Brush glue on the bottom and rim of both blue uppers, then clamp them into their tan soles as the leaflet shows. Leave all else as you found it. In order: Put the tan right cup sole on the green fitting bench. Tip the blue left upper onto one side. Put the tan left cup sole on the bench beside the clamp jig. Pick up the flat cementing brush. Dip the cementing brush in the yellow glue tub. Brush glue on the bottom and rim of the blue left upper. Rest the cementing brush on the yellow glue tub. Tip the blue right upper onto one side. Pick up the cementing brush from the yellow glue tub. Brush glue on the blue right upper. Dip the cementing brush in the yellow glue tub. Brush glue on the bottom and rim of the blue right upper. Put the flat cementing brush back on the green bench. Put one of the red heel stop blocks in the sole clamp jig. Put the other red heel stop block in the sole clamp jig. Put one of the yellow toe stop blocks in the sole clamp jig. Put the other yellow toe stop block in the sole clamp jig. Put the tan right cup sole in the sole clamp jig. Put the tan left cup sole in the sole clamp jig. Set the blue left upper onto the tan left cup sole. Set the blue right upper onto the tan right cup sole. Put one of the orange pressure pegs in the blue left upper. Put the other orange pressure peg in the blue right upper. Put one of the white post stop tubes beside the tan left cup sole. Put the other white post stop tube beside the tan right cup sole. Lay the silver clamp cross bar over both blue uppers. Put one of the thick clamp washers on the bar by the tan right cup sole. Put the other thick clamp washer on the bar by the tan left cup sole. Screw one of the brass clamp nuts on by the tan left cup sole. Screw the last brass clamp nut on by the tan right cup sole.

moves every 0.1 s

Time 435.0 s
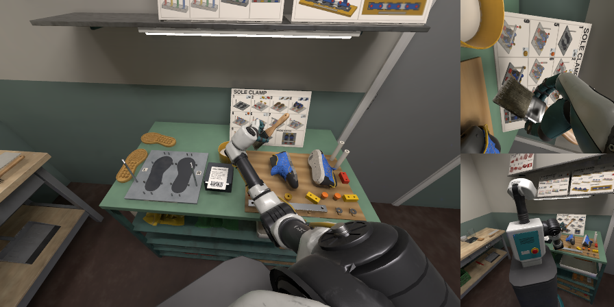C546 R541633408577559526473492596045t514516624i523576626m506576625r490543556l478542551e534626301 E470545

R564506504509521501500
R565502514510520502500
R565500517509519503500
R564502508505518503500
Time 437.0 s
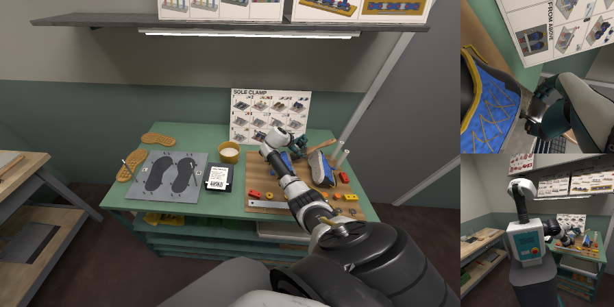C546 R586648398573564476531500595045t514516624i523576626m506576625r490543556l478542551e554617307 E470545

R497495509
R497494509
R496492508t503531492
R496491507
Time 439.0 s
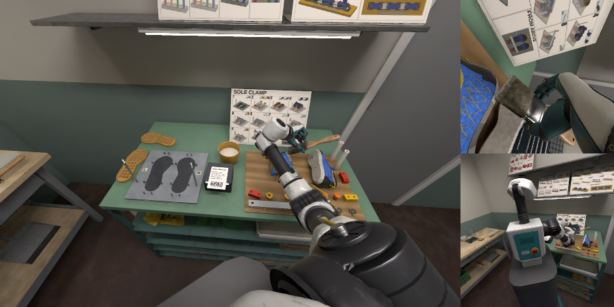C546 R581636394573565476531500595045t515516624i523576626m506576625r490543556l478542551e555617307 E470545

R501500486
R500500487
R501499487
R501500486t501531492i499484497
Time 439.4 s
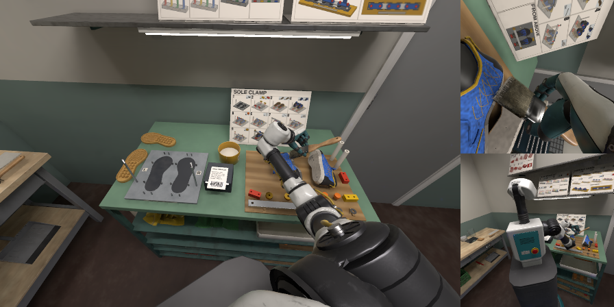C546 R582637389573564476531500595045t515516624i523576626m506576625r490543556l478542551e559619303 E470545

R501500486
R500500487
R500500487
R500500486
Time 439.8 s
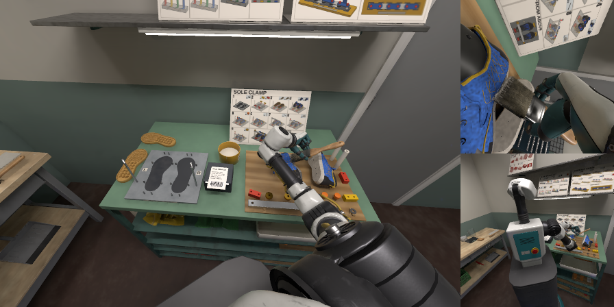C546 R582637384573564476531500595045t515516624i523576626m507576625r490543556l478542551e563620299 E470545

R501499486
R500497487
R499496487
R499496486
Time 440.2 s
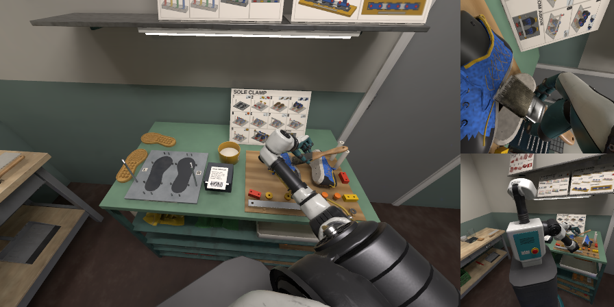C546 R582637379573565476531500595045t515516624i523576626m506576625r490543556l478542551e568620295 E470545

R499495487
R499494487
R499494487
R499495486
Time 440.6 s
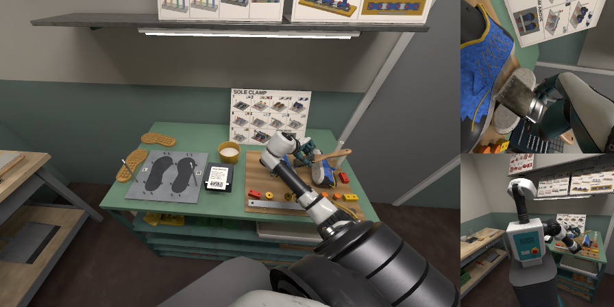C546 R582635374572565476531500595045t515516624i523576626m506576625r490543556l478542551e572620292 E470545

R498496487
R498496487500500499500
R499497487
R500497486
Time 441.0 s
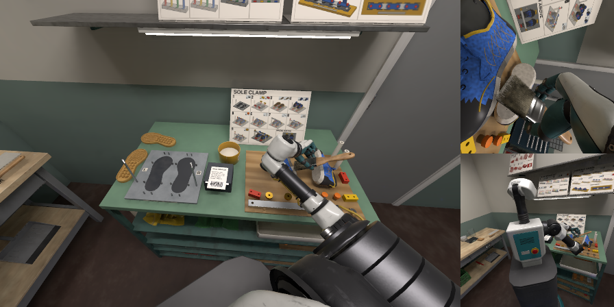C546 R582634368573564476531500595045t515516624i523576626m507576625r490543556l478542551e575619289 E470545

R499498487
R499498488
R501498488
R505496490
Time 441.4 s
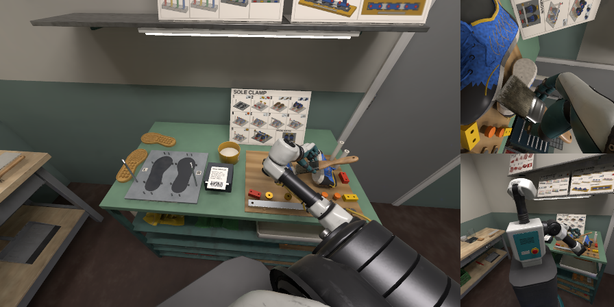C546 R583634364573564476531500595045t514516624i523576626m507576625r490543556l478542551e580618286 E470545

R512492495
R517488499
R512489500
hold
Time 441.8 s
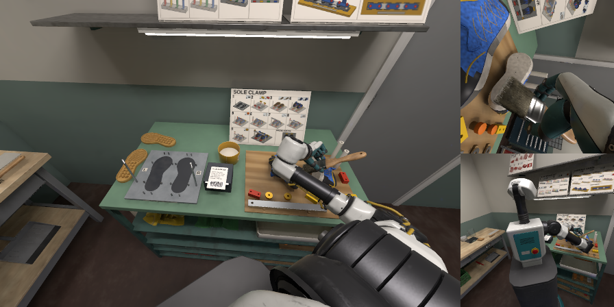C546 R588631363573564476531500595045t514516624i523576626m507576625r490543556l478542551e590607286 E470545

hold
hold
hold
hold
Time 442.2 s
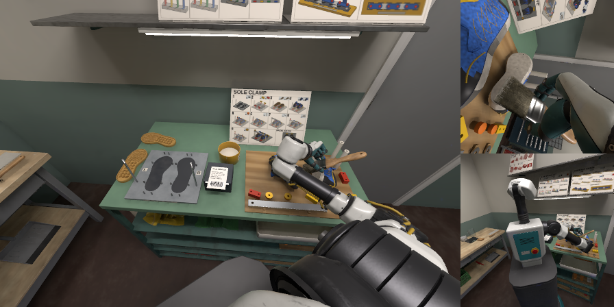C546 R588631363573564476531500595045t514516624i523576626m507576625r490543556l478542551e591607287 E470545

R498499501
hold
hold
hold
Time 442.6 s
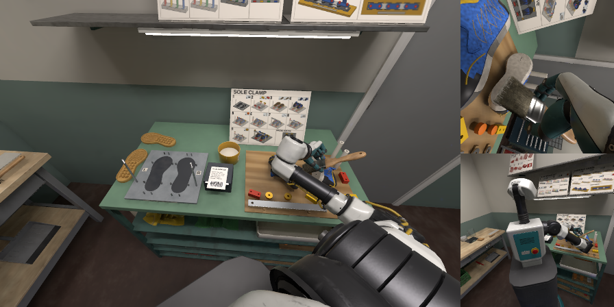C546 R588631363573564476531500595045t514516624i523576626m507576625r490543556l478542551e590608287 E470545

R499502513500499500500
R500506527500497499500
R500510542500496498500
R499512552500495497500
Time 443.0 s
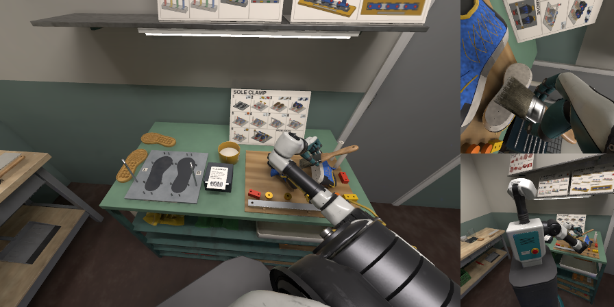C546 R588634376575563479528500596045t514516624i523576626m507576625r490543556l478542551e581614291 E470545

R499513556500495496500
R499513553500494496500
R499511544500495497500
R499507531501496498500t504531492
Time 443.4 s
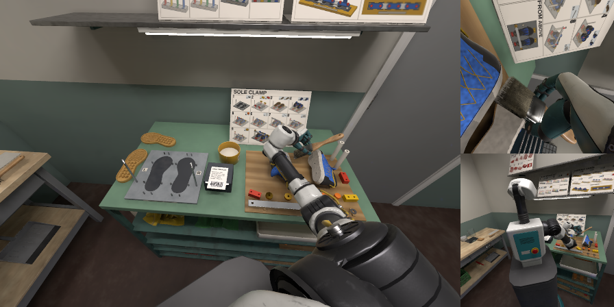C546 R588640396578560482522500598045t514516624i523576626m507576625r490543556l478542551e562618302 E470545

R499503516
R500499505
hold
hold
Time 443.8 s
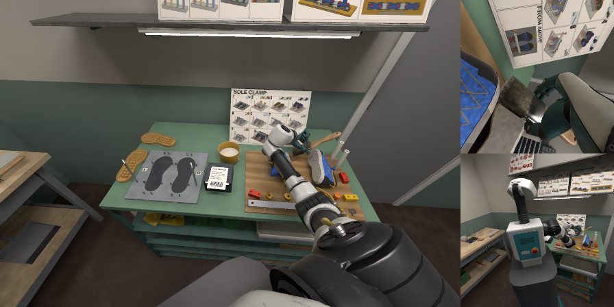C546 R588641399579559484521499598045t515516624i523576626m507576625r490543556l478542551e559617305 E470545

hold
hold
hold
R500497498
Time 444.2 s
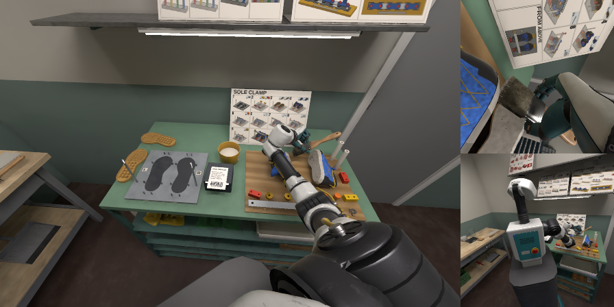C546 R588641399579559484520499598045t515516624i523576626m507576625r490543556l478542551e559617305 E470545

hold
hold
hold
R494499498499499500500
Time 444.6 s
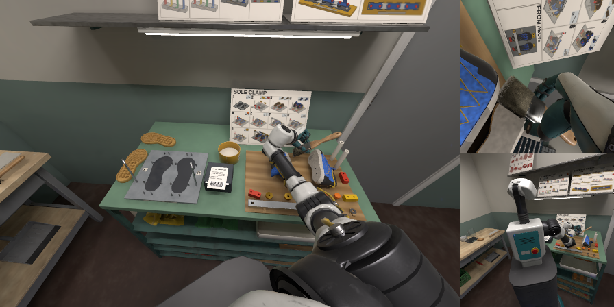C546 R588640399579559484520499598045t515516624i523576626m507576625r490543556l478542551e559617305 E470545

R488501498
R484502498499499500500
R484501498499499500500
R484499499
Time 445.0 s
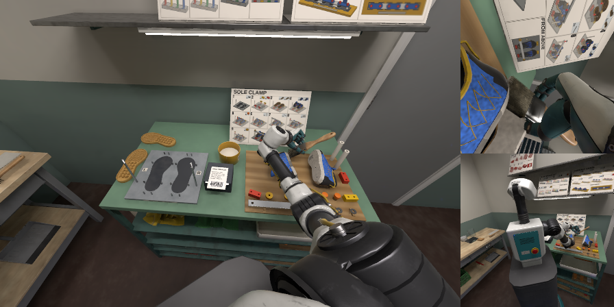C546 R582642399579559485519501598045t515516624i523576626m507576625r490543556l478542551e556619305 E470545

R485498501
R490496502t501531492i500484497m499485496
R495494502
R505489503
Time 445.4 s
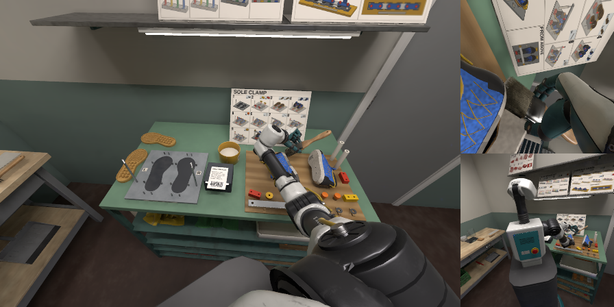C546 R579641400579559484519501598045t514516624i524576626m506576625r490543556l478542551e552619306 E470545

R513487503
R512489502
hold
hold
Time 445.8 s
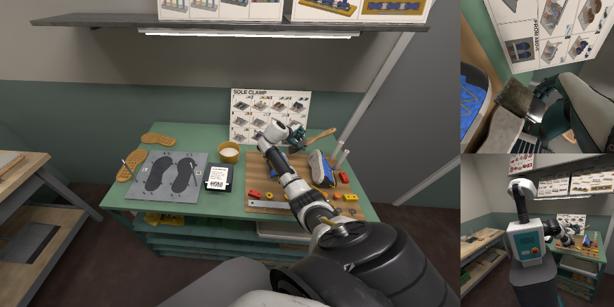C546 R583638401579559484519501598045t514516624i524576626m506576625r490543556l478542551e555617307 E470545

hold
hold
R503507499
R507516500501501501500
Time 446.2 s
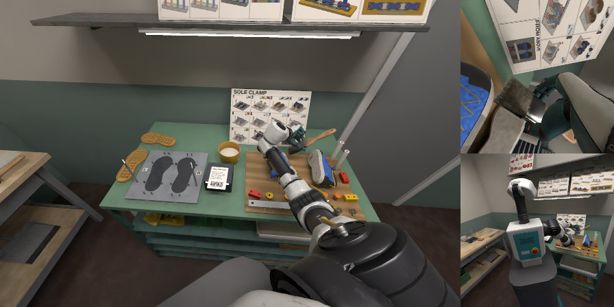C546 R584640401579559484519501598045t514516624i524576626m506576625r490543556l478542551e555617307 E470545

R508520500502501502500t503531492
R506517500502501502500
R504509500
R501502499
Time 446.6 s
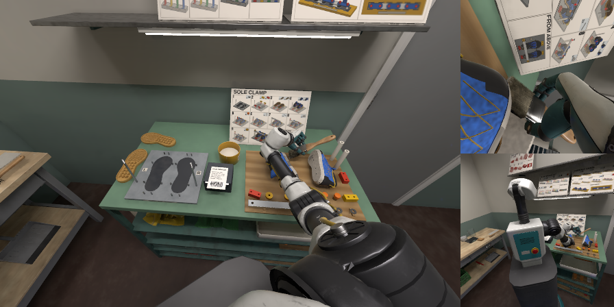C546 R586647402577561484520499598045t514516624i524576626m506576625r490543556l478542551e555618306 E470545

hold
hold
R493500497
R487501496
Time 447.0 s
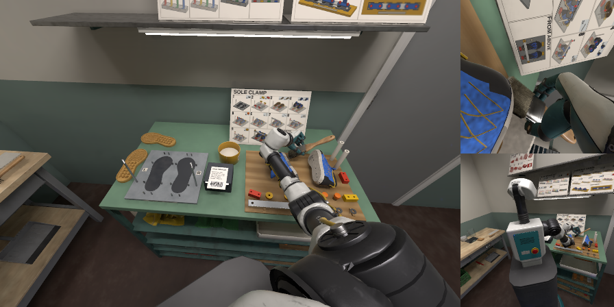C546 R584647401577562485520499598045t514516624i524576626m506576625r490543556l478542551e554618306 E470545

R485502494t504531492i498484497
R487501493
R493501490
R500499487
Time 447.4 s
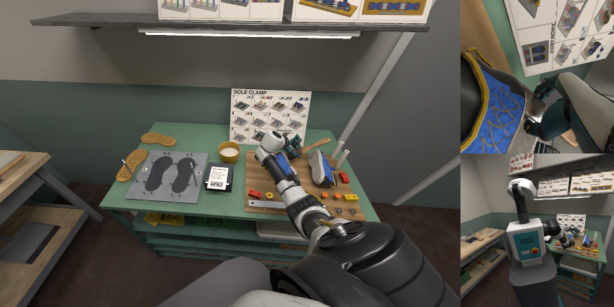C546 R581649398577561485520499598045t517516624i523576626m506576625r490543556l478542551e553620304 E470545

R503498485
R503497484
R502497484
R502497484
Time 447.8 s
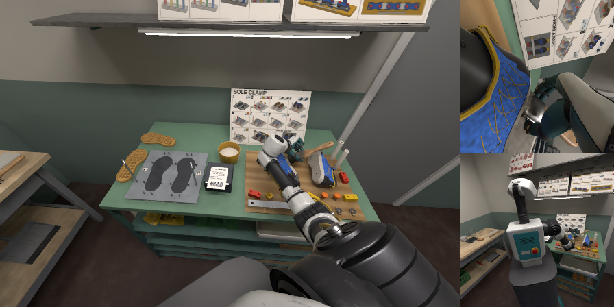C546 R582648392577561485520499598045t517516624i523576626m506576625r490543556l478542551e558622299 E470545

R502498485
R503499485
R503499485t501531492
R503499485
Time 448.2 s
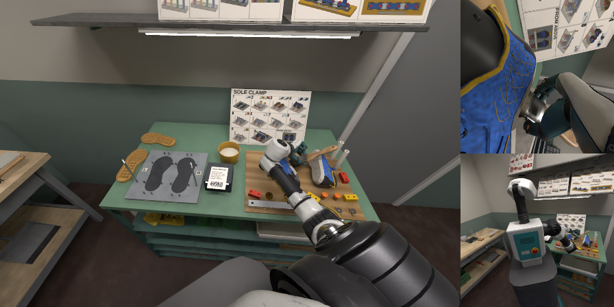C546 R583649386577561485520499598045t517516624i523576626m506576625r490543556l478542551e563623294 E470545

R502499485
R503500485
R503500485
R503500485t500531492
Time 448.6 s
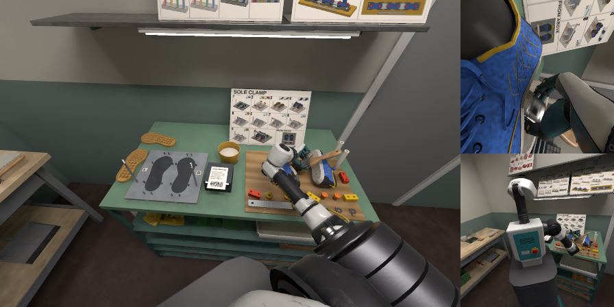C546 R585649381578561485520499598045t516516624i523576626m506576625r490543556l478542551e568623289 E470545

R503501485
R503501485
R503501486
R503500486
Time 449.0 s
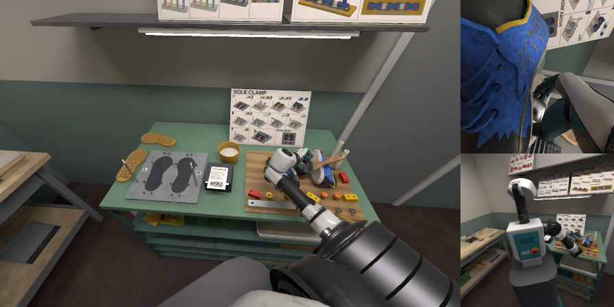C546 R586651375577561485520499598045t515516624i523576626m506576625r490543556l478542551e573622285 E470545

R502499485
R502498485
R501498486
R501498486
